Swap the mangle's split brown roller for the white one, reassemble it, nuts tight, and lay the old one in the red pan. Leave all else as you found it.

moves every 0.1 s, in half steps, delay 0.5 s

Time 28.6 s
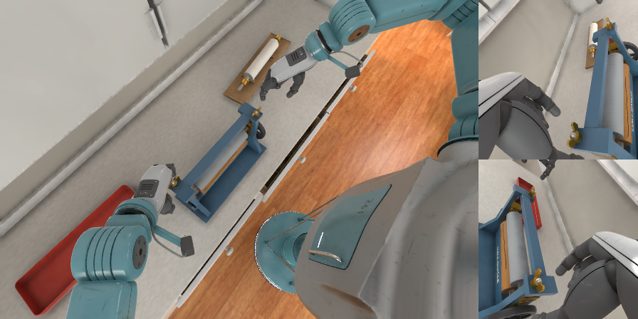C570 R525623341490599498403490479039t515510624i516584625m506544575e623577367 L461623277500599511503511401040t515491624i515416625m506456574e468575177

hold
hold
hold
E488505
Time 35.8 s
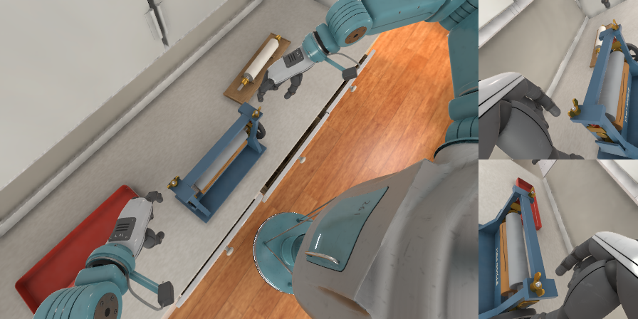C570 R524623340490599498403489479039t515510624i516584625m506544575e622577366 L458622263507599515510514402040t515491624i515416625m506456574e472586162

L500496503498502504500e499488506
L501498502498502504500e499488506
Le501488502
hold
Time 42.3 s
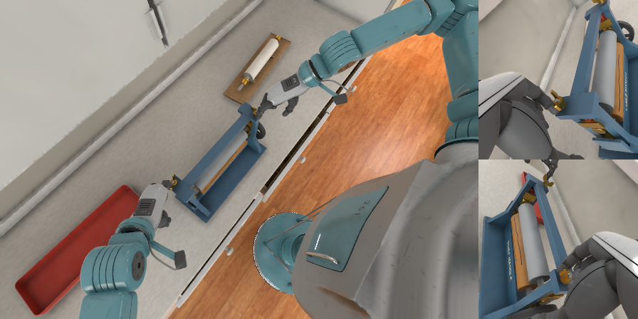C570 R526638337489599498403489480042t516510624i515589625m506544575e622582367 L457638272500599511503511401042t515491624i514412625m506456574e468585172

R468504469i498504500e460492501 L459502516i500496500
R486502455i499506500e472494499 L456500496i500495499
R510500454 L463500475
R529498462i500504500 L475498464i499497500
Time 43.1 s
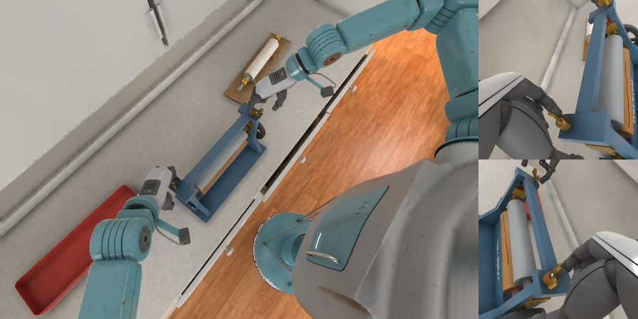C570 R518638340489599498403489480038t515510624i514582625m506544575e614579367 L457638281500599510503510401039t515491624i516417626m506456574e465584181

R494500545i501493500 L545500508i501506500
R474500541i500494500 L536500527i501505500
R457500523i498496500 L520500542i501502500e488488537
R452500500i499500500 L503500546i501500501
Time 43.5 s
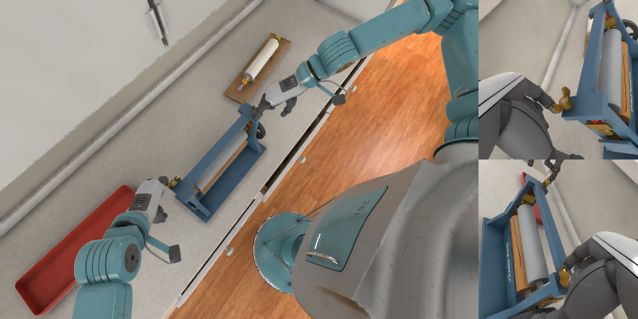C570 R525638336489599498403489480042t516510624i514589625m506544575e621581367 L455638273500599511503511401043t515491624i515410625m506456574e467585174

R462500477i500502500e456488502 L481500538i501498501
R478500462i500502500e470486501 L467502526i501496500
R496500460 L462500509
R513500465 L465500494i500498500
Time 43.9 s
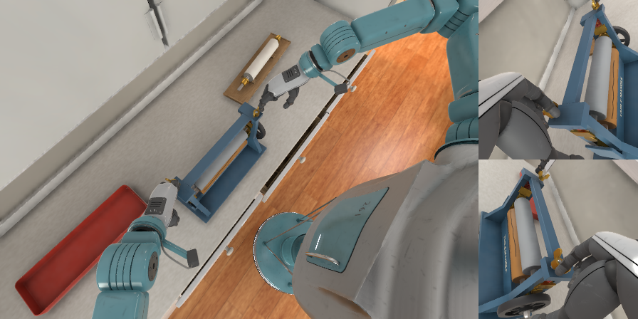C570 R525638343490599498403489480039t516509624i516583625m506544575e623582367 L463637273500599511504511401039t515491624i514418625m506456574e467584173

R522500476 L474500482
R519500488 L485500484
R496500501501500494500 L501500504493500501500
R473500511503500488500t500503500i500497500 L514500525487500500500t501497501i500502500
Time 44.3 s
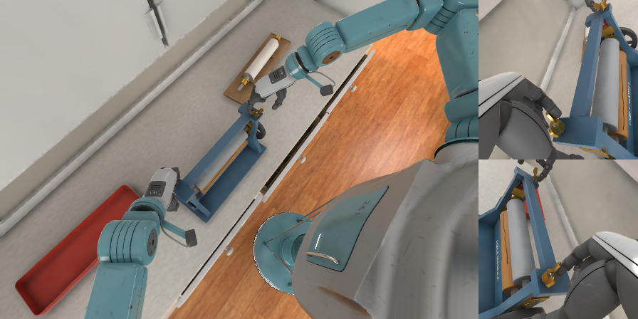C570 R518638340490599498403490480039t515510624i515584625m506544575e614579367 L460638281500599510503510401039t515491624i515418626m506456574e465583181

R459500516503500485500t500508500i500491500 L519500538486500501500t501491501i500507500
R461500515502500486500t500501500i500498500 L518500536487500500500t500489500i500511500
R475500507t500511499i501490499m500500498 L514498522t500498500i500503500
Rt500501500i500498500m500499500 L506498508497500500500t500485497i501516497m500500498
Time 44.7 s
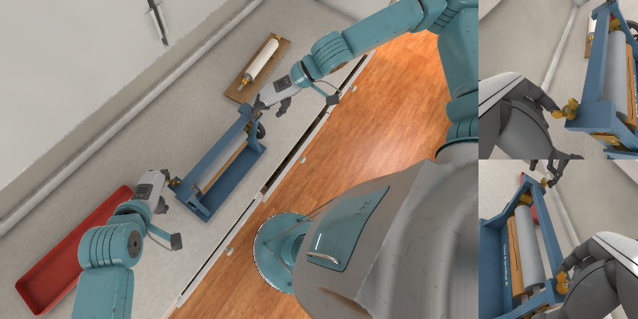C570 R521638335489599498403489480039t515510624i515584625m506544575e616579367 L454638279500599511503511401040t515491624i515416626m506456574e465584180

Rt500503500i500496500m500500501 L503500500t500498500i500504500m500500499
Rt500503500i500498500m500500501 Lt500499500i500503500m500500501
Rt501513498i501487498m500500499 L500500500t500503501i499496501m500500501
Rt500501500i500499500m500500499
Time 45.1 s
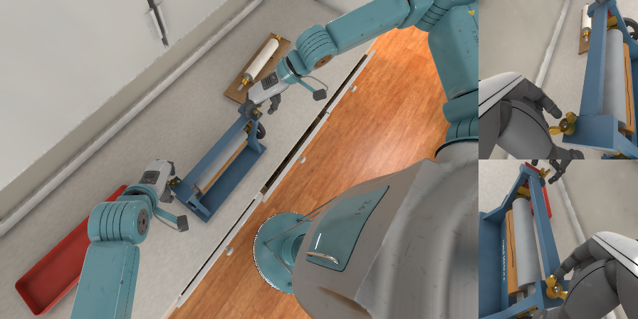C570 R514638338499600499402499480032t515514624i515578625m506544575e606577367 L457638285500600501503501400029t516483625i515422626m506456574e464581189

Rt499502501i499498501 Lt500497500i500504500
Rt499501501i499499501m500500501 Lt500494500i500505500
Lt500494500i500506500
Rt500505500i500495500 Lt500495500i500505500
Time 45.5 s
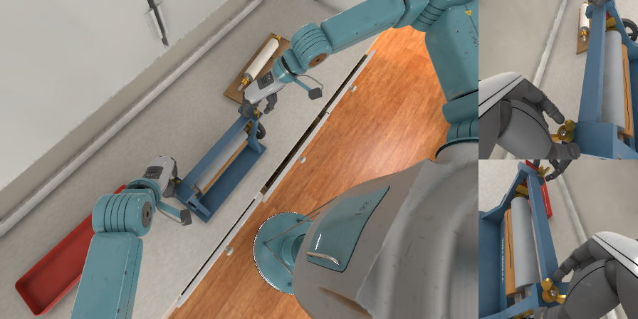C570 R513638338500600500402500480025t515518624i516574625m506543575e604577366 L459638286500600500503500400020t515478624i516430625m506456574e464581191

Rt500505500i500495500 Lt500495500i500506500
Rt500505500i500495500 Lt500495500i500506500
Rt500505500i500495500 Lt499496500i500506500
Rt500504500i501495500 Lt500495500i500501500
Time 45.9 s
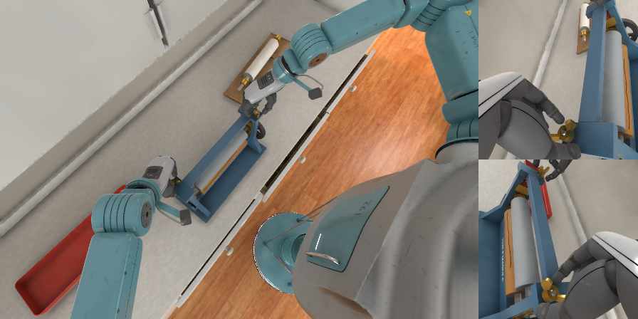C570 R513638338500600500402500480018t515524624i515569625m506543574e604577366 L458637286500600500503500400017t515476625i515431626m506456574e464581191

Rt500502500 Lt500498499i501504499
Rt500508497i501491497m500500497 Lt500494498i501508497m500500499
Rt501509497i501491497 Lt501491497i502512496m500500497
Rt501511497i501490497m500500497 Lt501490497i502512496
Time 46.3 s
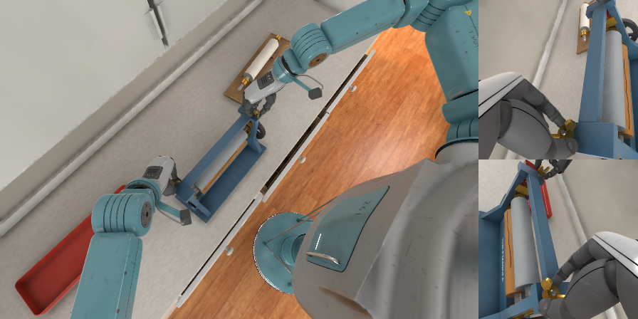C570 R513638338500600500402500480009t515529624i515563626m506543574e604577366 L458637286500600500503500400008t515470625i515438626m506456574e464581191

Rm500500497 Lm500500497
Ri502490497m500500497 Lm500500497
Rt501511497m500500497 Lm500500497
Ri502489496m500500497 Lm500500497
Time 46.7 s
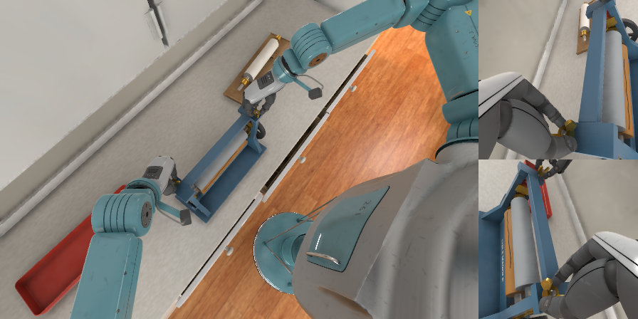C570 R513638338500600500402500480005t515531625i516560626m506543574e604577366 L458637286500600500503500400005t515468624i516439626m506456574e464581191

Rm500500497
Rt501510497i501490497m500500497 Lm500500497
Rt500507498i500494498m500500497
Rt500505499i500495499m500501498 Lm500500497
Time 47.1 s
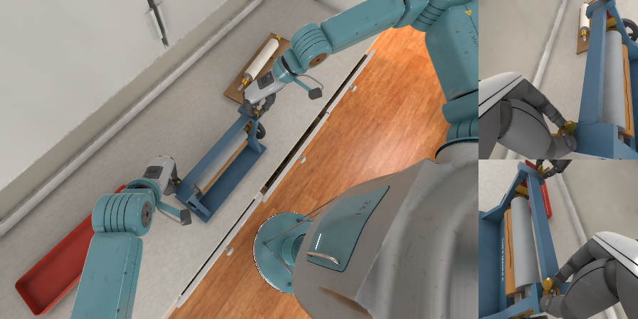C570 R513638338500600500402500480004t515532624i516560626m506544570e604577366 L458638286500600500503500400004t515467624i516440625m506456570e464581191

R500494500500492500500m500501500 L500496500500492500500
R500490500500482500500m500500501 L500492500500484500500m500499498
R500480500500480500500m500500502 L500482500500480500500
R500472500500484500500e500486497 L500472500500484500500
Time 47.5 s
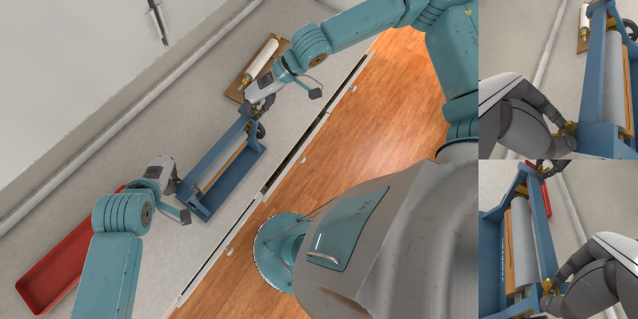C570 R513638338500600500402500480004t515533624i516559625m506544566e604577366 L458638286500600500503500400004t515467624i516440625m506456567e464581191

R500460503500500500500e502476496 L499460498500496500500e505478496
R500454503502516499500t501506499i501493498 L496452495500512500500
R502458522500524500500 L479454483500516500500
R506472546500522500500t501507498 L459470466
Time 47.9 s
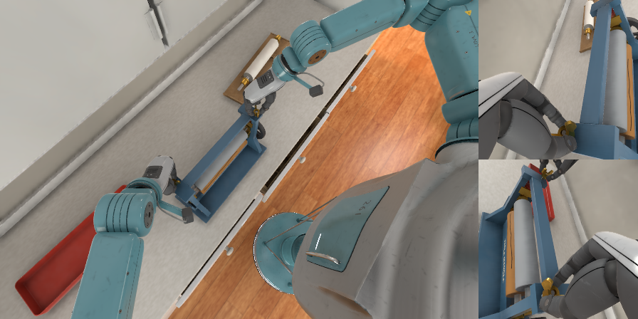C570 R513637338500600500403500474005t515532624i515560626m506544565e604577366 L458637286500600500508500400005t515467624i516440625m506456564e464580190

R507486573500516500500m500500499 L442490454
R507498591500512500500 L435506449500496500500
R508518588500510500500 L442528454500492500500
R507538573500508500500t500508498i501491497m500500499 L456550466500492500500e502516480
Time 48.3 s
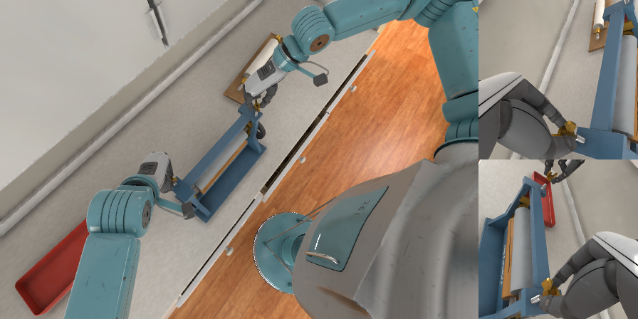C570 R513629338500600500404500473005t515532625i515560626m506544566e605573366 L458629285500600500511500401005t515467624i516440625m506455563e465576190

R505560552502508499500t501509498i502490497 L471572479498492501500t502490497i501510497m500500499
R503580533502508499500m500500498e498526504 L484588489498492501500
R502596519500508500500t501510497e494528505 L494598495500492500500
R501604512501508502500t500506498i500494498e490532503 L496600495500492500500t502491498i501510497e500522500
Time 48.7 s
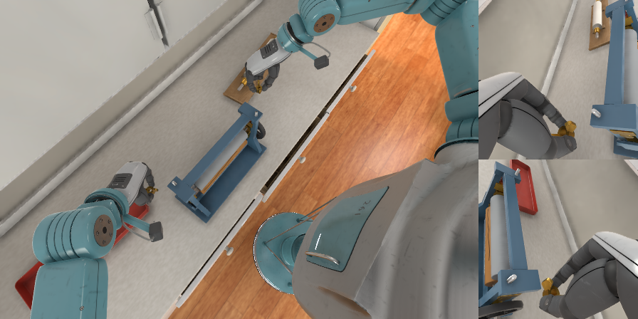C570 R514626352500600500401500486005t516532624i515560626m507544566e609574366 L447626277500600500508500400005t515467624i516440625m506455563e465578183

R501606507501508502500i500495498m500500501e486536501 L496602495500492500500t502495499i501507498e496536511
R501606507500508500500t501507498i501494498e480538500 L495600496500492500500m500500501e497542512
R501608507500508500500e477542500 L495604496500492500500t500496499i500504499m500500502e498546514
R499604508501508502500t501506499i501494499m500500501e476544498 L495600496501492502500t500494498i501505498m500501502e499540518
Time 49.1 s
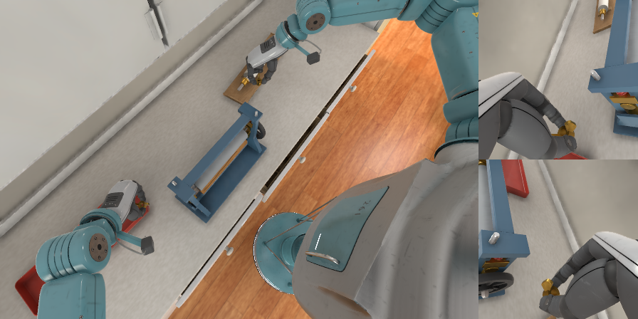C570 R516637364501600500400500492005t515532625i516559626m507544564e610579367 L440640272500600500514500401005t516467624i516440625m506455563e465583181

R502604506500508500500t501507498i501493498e474548495 L496598495501492502500t500495499i501505499m500501502e499542521
R502600506500508500500i501492497e472548494 L495594496500492500500t500494498i501506498e501542524
R501592504500506500500t501509498i501491497m500500499e474546492 L496584498500492500500t500493498i501508498e502540526
R500578503501506502500t501510497i501490497e478542492 L499572498t500492498i501509498m500499499e504534522
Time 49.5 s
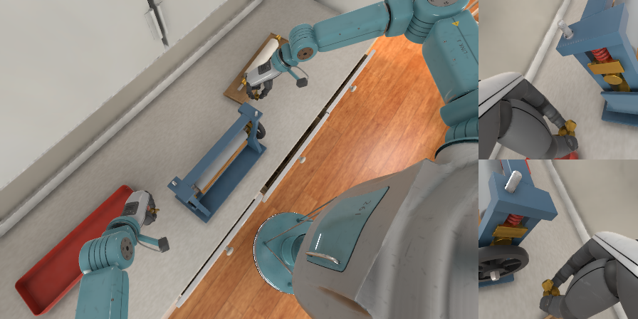C570 R516659366500600500400500497005t515532624i516560625m507544564e607587368 L440661271500600499520499402006t517468624i516440625m506455563e465591182

R500550503t501511497i501490497m500500498 L500546500501496502500m500499498
R500522500t501510497 L500522500t500496499i500505499m500499499
Rt501507498i501493498 Lm500500501
R500500500t501505499i501495499m500500501 Lm500501502
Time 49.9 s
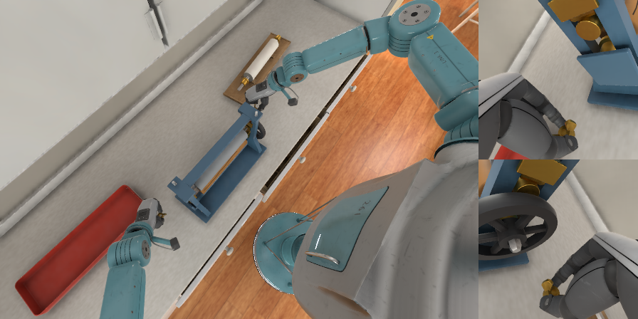C570 R516681367500600500400500503005t515532624i516560626m507544565e602596367 L438682270500600500526500403005t517468624i516439626m507456565e464600187

Rm500500502 Lm500501502
Rm500500503 Lm500500502
hold
R500502500 L500502500
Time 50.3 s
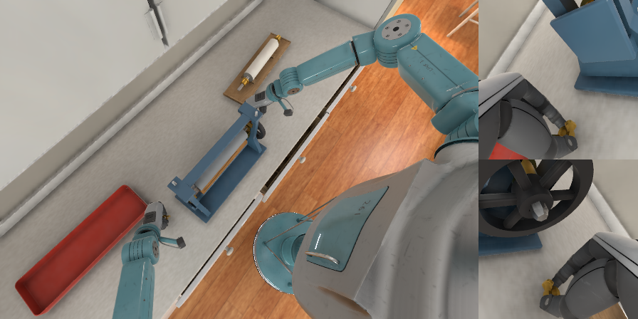C570 R516693368500600500400500506004t516533624i516559625m507545563e598602365 L438692270500600500529500404006t516468624i516440626m507455564e465605190

R500508500 L500508500
R500514500 L500514500
R500516500 L500516500
R500514500t500503499i500496499 L500514500t500497499i500503499
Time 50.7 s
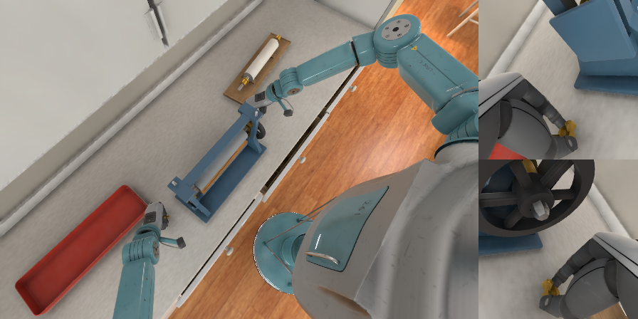C570 R516693368500600500400500506005t516532624i516560626m507544565e598603365 L438693270500600500529500404006t516468624i515440626m507456566e465605190

Rt500501500i500499500 L500508500t500499500i500501500
Rt500499500i500501500 Lt500501500i500499500
Rt500499500i500502500 Lt500501500i500498500
R500502500t500498500i500502500 Lt500502500i500498500
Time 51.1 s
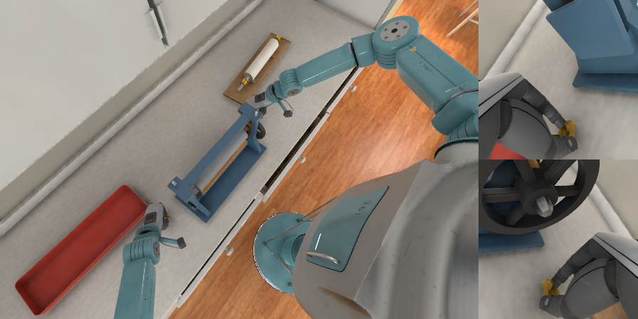C570 R516694368500600500400500506005t516532625i516560626m507544566e598604365 L438694270500600500529500404006t516468624i515440626m507456567e465606191

Rt500498500i499503500 Lt500502500i499497500
Rt500493500i499509500m500500502 Lt500506500i499491500m500500502
Ri499510500m500498504 Lt500504500i500490499
Ri500509499m500499505 Li500492499m500499503
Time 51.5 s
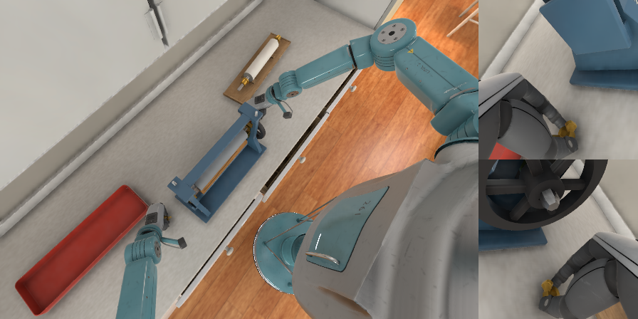C570 R516696367500600500400500506006t516531625i516560626m507544566e598605365 L438696270500600500529500404007t516469625i515439626m507456567e465607191

Rt500497499m499500505 Li500498500m500500502
R500498500i500502499m499500502 L500496500i500502500m500501505
R500486500i500498500m500500502 L500486500t499500500m500500502
R500472500t500501500i500497500m500500502 L500474500m499500502
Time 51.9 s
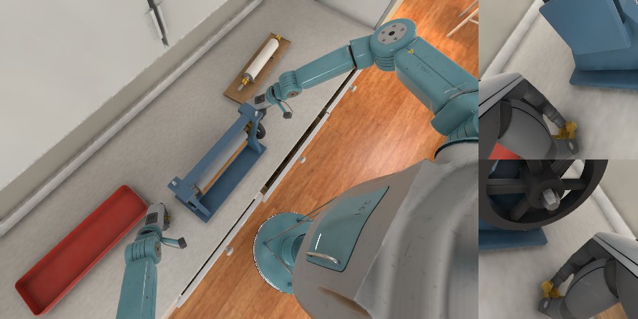C570 R516696367500600500400500506011t515528625i515563626m507544567e598605365 L438696270500600500529500404012t516472625i515436626m507456567e465607191

R500458500t500502501i500497501 L500460500m499500502
R498456501 L500456500i500501500m500500502
R500474500 L500472500m500500501
Rt500501500
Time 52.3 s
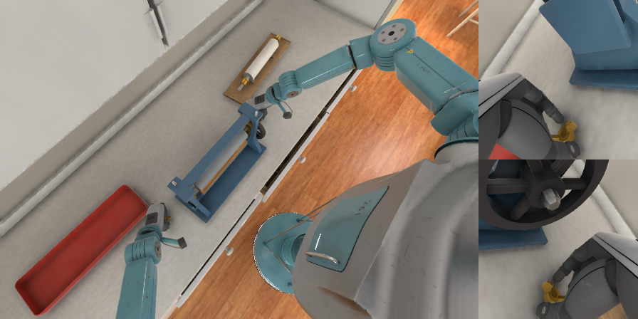C570 R516696367500600500400500506019t515523624i515572625m506543572e598605365 L438696270500600500529500404018t516475625i515429625m507456571e465607191

R500500500
hold
R500500500
Lt500502500i500497501m500501502
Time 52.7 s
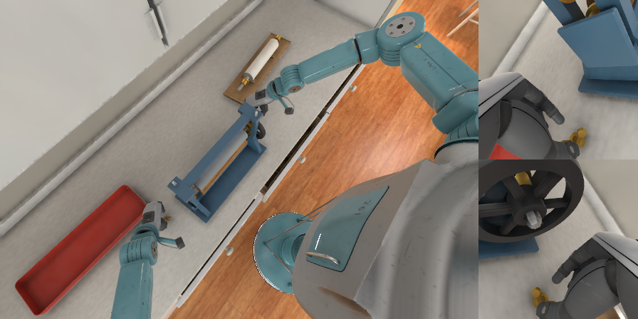C570 R516689368500600500400500506017t515524625i515569626m506543574e600601366 L438689270500600500529500404017t515475625i515431625m506456574e465603188

Lt500511502i500487503m500501514
Lt500524501i501477501m498485536
Lt500531499i502471498m497452547
Lt501526497i506476497m498440534
Lm500460513
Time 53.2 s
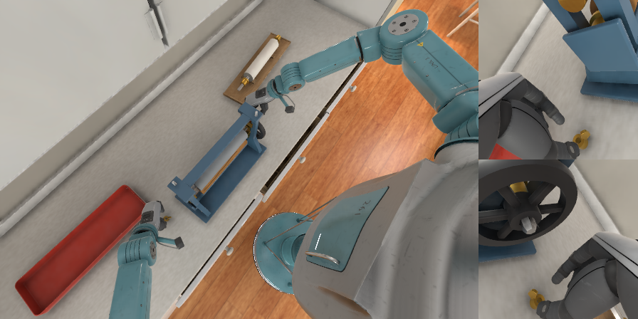C570 R516688368500600500400500506016t515525625i515569626m506543574e601600366 L438687270500600500529500404017t515475625i515431625m506456574e465603188

Lm501478500
Lm501491499
Lm500494500
Rt500498500i500503500m500500501
